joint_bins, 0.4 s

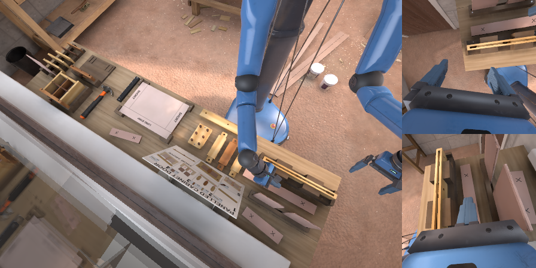R joints 6 13 75 45 -67 108, 602 -122 888, 42 61 -67, 83 -56 0, 0. L joints -4 25 95 7 -105 134, 613 153 1033, 24 -14 -96, -78 -61 -11, 94. Torso joints 772. Base. Camera 657 -398 1739, -35 -5 -93, 6 100 -7

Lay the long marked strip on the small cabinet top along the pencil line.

117 136 114 95 127 144 147 128 128 128 128 128 128 255 128 128 128 128
